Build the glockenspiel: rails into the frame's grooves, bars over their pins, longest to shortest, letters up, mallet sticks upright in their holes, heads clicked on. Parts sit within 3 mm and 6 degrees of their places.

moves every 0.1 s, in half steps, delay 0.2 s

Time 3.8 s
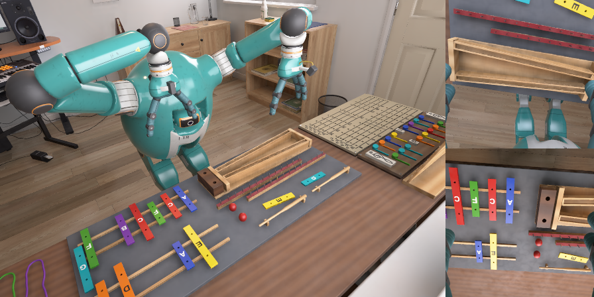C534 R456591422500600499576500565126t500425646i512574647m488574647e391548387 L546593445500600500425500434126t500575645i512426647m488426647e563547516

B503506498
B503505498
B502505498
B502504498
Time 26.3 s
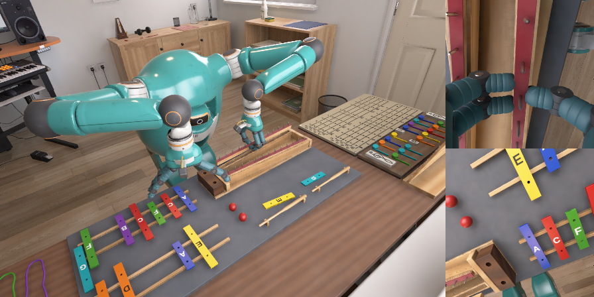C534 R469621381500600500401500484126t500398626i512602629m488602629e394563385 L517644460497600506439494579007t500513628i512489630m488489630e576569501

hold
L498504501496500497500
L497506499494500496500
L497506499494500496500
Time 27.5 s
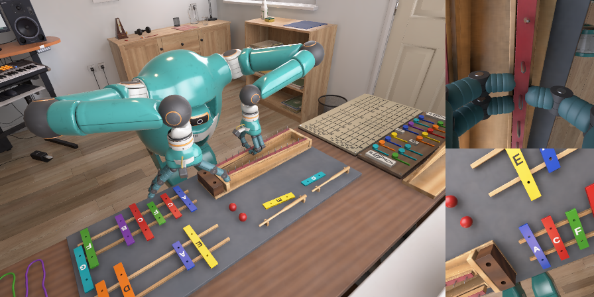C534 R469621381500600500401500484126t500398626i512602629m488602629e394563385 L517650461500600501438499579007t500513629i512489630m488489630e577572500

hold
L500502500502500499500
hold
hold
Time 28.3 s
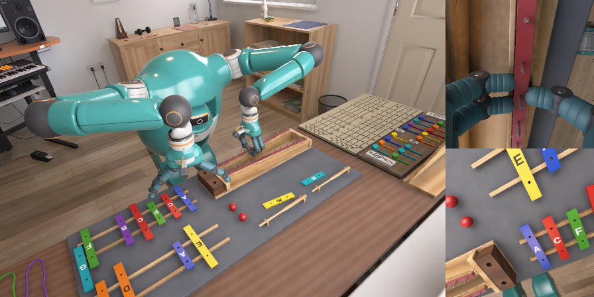C534 R469621381500600500401500484126t500398626i512602629m488602629e396564385 L517651461501600503438499579007t500513629i512489630m488489630e576573499

R582524501501538488500 L509482509t500504499i500495500m500496500
R593526500499548483500 L519466517500498500500t500507500i500491500m500491500e509472533
R603528502495558480500 L538462533500494500500t500507500i500491500m500491500e518466562
R612530503492566479500 L553464548500490500500
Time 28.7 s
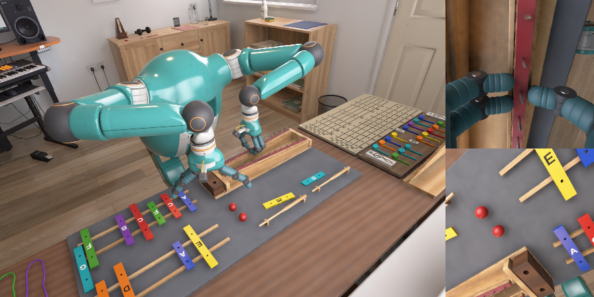C534 R486626381505600500400505503126t500398626i512602629m488602629e408566382 L517649462501600503438499579013t500516629i512487630m488487630e577572500

R614532504490570478500 L571466562500486500500m500497500
R613530504488570479500 L582466570500482500500
R604528504485564483500 L589466580500478500500
R595524504485556487500 L593464584500476500500
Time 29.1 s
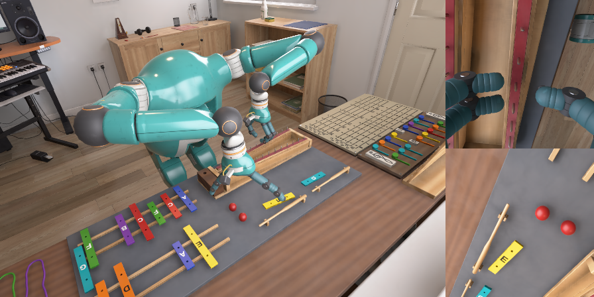C534 R510633381518598490414521548126t500398626i512602629m488602629e425569382 L529641471501600502433499574028t500523629i512478630m488478630e582566519

R585522502486546489500 L596464585500474500500
R576522502489538490500 L596464585500472500500
R564522501490530494500 L596464585500472500500
R554520501491524495500 L595466584500474500500
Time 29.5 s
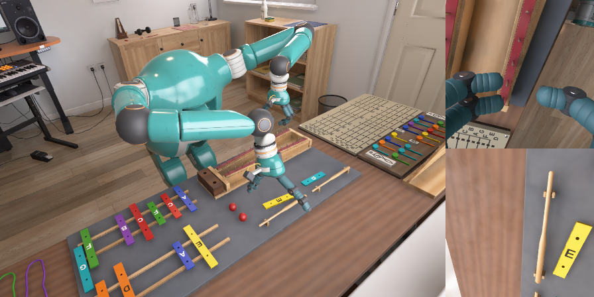C534 R531638381520594473444534575126t500398626i512602629m488602629e446572387 L549633489500600501421499561028t500523629i512478630m488478630e580564555

R540520501494516496500 L588468578500476500500e444508593
R527522501496510497500 L581470573502478499500e453510569
R513516498 L575472564501482497500e461510549
R503506501500502500500 L568476559502486499500e469508537
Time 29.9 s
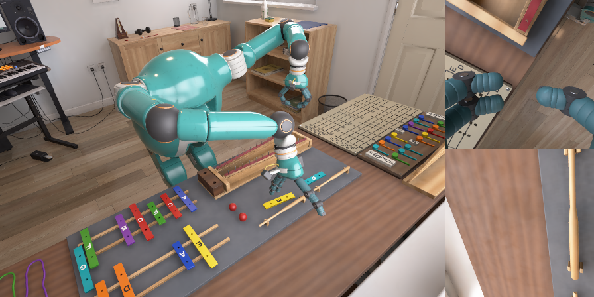C534 R543643381517592464460540582126t500398626i512602629m488602629e459576393 L569626507499600501410499545028t500523629i512478630m488478630e568565581

R500498500 L557482551500488500500e477508526
L548488541500490500500
L537498531501494497500
L526506523501496497500
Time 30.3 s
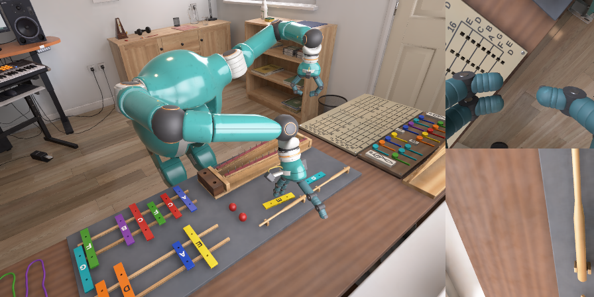C534 R544645381517591463462540583126t500398626i512602629m488602629e461577394 L583621520499600501406499534028t500523629i512478630m488478630e560567590

L515506513
hold
hold
hold
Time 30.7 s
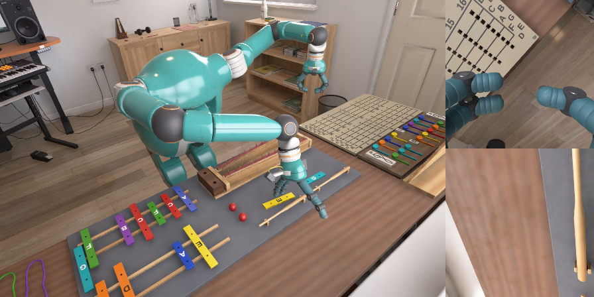C534 R544645381517591463462540583126t500398626i512602629m488602629e461577394 L589621526500600500405500530028t500523629i512478630m488478630e558567593

R502516495
R505530491499500498500
R504532494
R504524498
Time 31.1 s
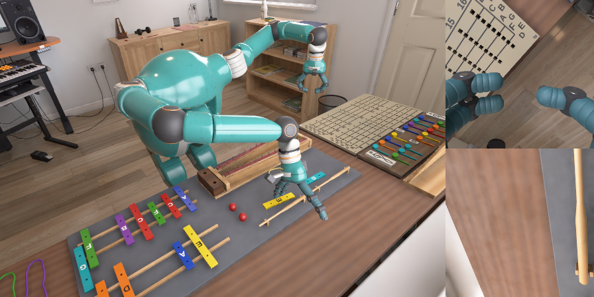C534 R544647381517591463462540583126t500398626i512602629m488602629e461578394 L589621526500600501405500531028t500523629i512478630m488478630e558567593

R500520500
R500518500
hold
hold
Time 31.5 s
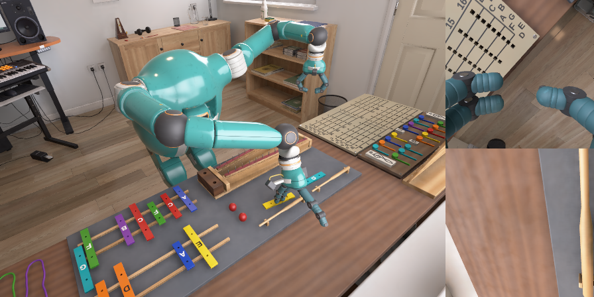C534 R545651380517591463463541583126t500398626i512602628m488602628e462581394 L589621526500600500405500531028t500523629i512478630m488478630e558567593

hold
hold
R498506501
R499500503
R494498512
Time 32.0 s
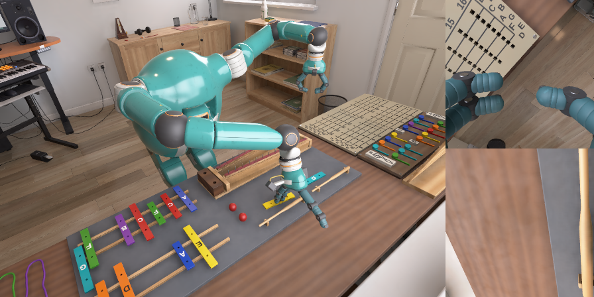C534 R545652380517592465462539584126t500398626i512602629m488602629e462582395 L589621526500600501405500531028t500523629i512478630m488478630e558567593

R490500520
R488502526e496490497
R489502523e497486499
R492494515e497486499
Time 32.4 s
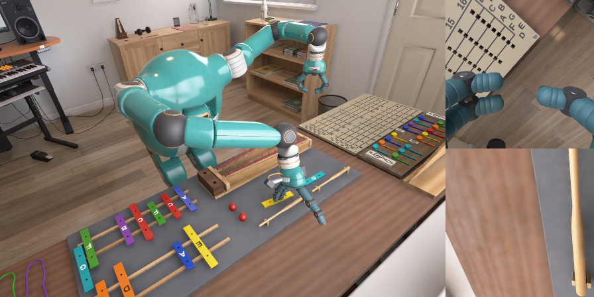C534 R544651382517592464462540584126t500398626i512602629m488602629e461581394 L589621526500600501405500531028t500523629i512478630m488478630e558567593

R496484506e500488500
R500464500
R500448500
R500446500
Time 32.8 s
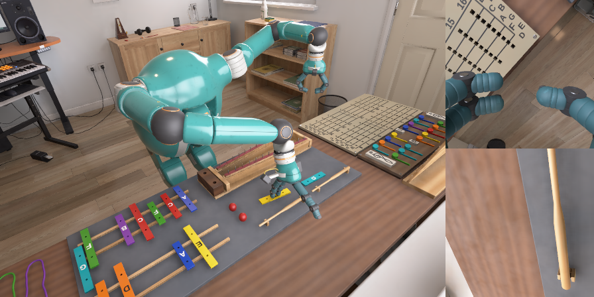C534 R542649386517591463463541583126t500398626i512602629m488602629e461578394 L590621526500600501405500531028t500523629i512478630m488478630e558568593

R499456503
R500474500
hold
hold
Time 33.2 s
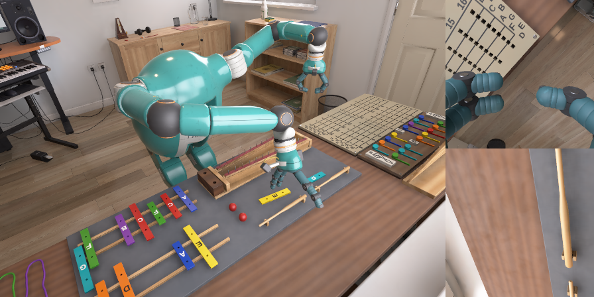C534 R542639386518591463463541583126t500398626i512602629m488602629e459573394 L589621526500600500405500531028t500523629i512478630m488478630e558568593

R500500500
R504500503
R521500512
R540502523
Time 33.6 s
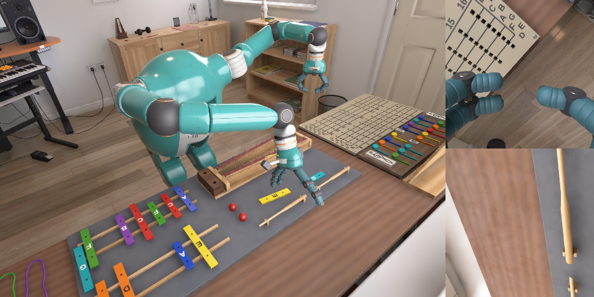C534 R542638385518591463463541583126t500398626i512602629m488602629e459572394 L590621526500600501405500531028t500523629i512478630m488478630e558568593

R557502533497498499500
R569500538492496497500
R579500545491492495500
R585502548488490494500
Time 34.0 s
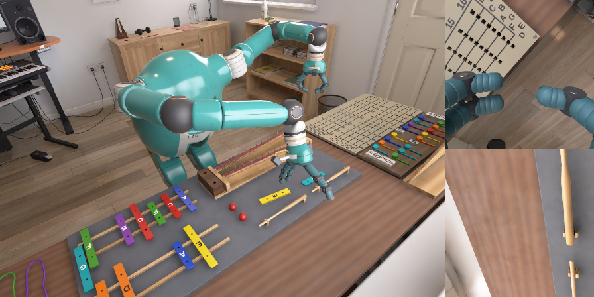C534 R552638391518591462462542582126t500398626i512602629m488602629e467574399 L590621525500600501405500531028t500523629i512478630m488478630e558568593

R581502546488492494500
R573502543491492495500
R564504536493494494500
R554508530494496496500
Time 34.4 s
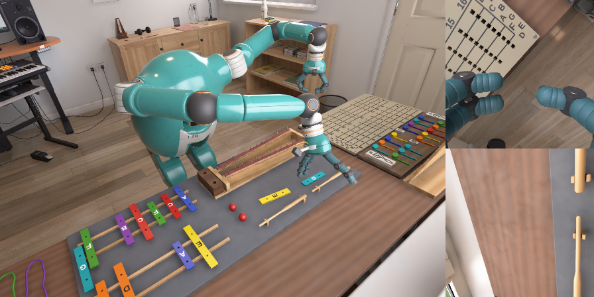C534 R570638401523587457459549577126t500398626i512602629m488602629e481577414 L590621526500600501405500531028t500523629i512478630m488478630e558568593

R542512522496496497500
R528516518
R514512507
R505504502499500498500
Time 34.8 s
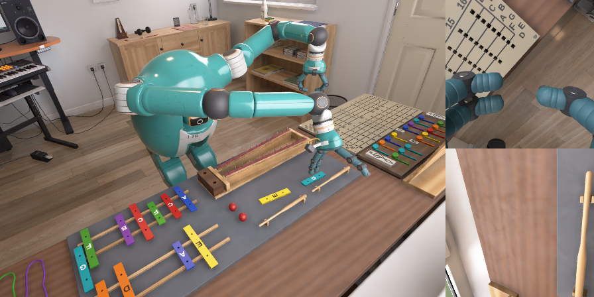C534 R580640407526585455457552574126t500398626i512602629m488602629e490582429 L590621526500600501405500531028t500523629i512478630m488478630e558568593

hold
hold
R502510499497500499500
R502518499
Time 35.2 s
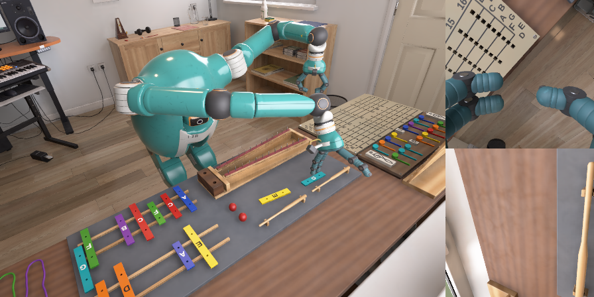C534 R581641407527585455457553574126t500398626i512602629m488602629e491584433 L589621525500600501405500531028t500523629i512478630m488478630e558568593

R502522499
R501520497
R500520500
R499518503
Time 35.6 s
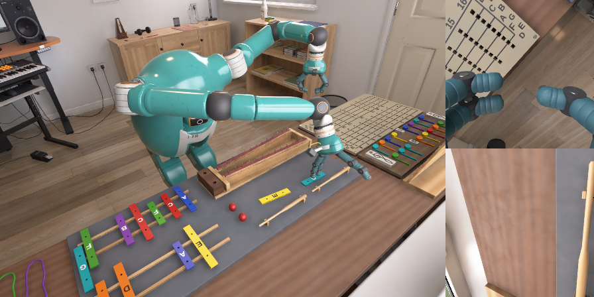C534 R581645407527584454458554573126t500398626i512602629m488602629e491586434 L590621526500600501405500531028t500523629i512478630m488478630e558568593

R494512507
R485506511
R483506515
R483504515
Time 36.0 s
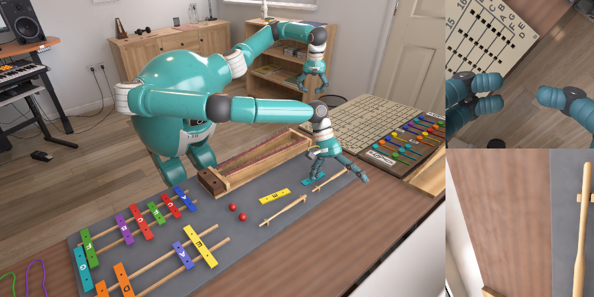C534 R581647408527585454458553573126t500398626i512602629m488602629e491588433 L589621526500600500405500531028t500523629i512478630m488478630e558568593

R489496510m500501499
R495484503
R500464500
R500450500
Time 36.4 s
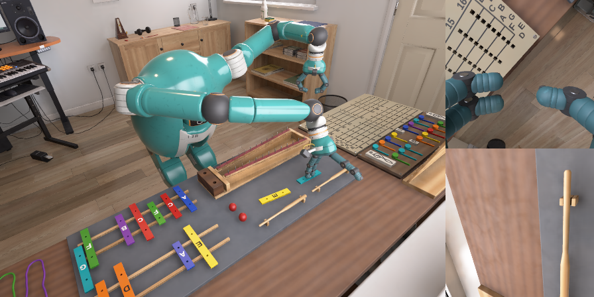C534 R578647410527585454458553573126t500398626i512602629m488602629e489585427 L589621526500600501405500531028t500523629i512478630m488478630e558568593

R500448500
R500456500
R501472502
hold
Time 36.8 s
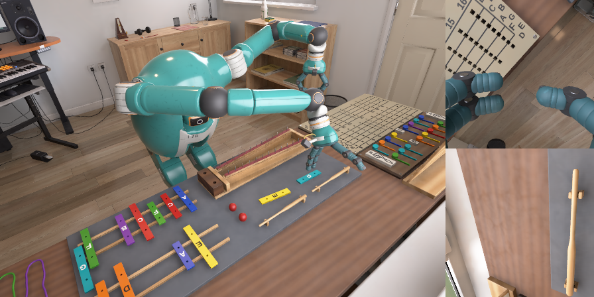C534 R578637410527584454458554573126t500398626i512602629m488602629e488580427 L589621526500600501405500531028t500523629i512478630m488478630e558568593

hold
hold
R478502491500498500500
R455502479500496500500
R435502469501492502500
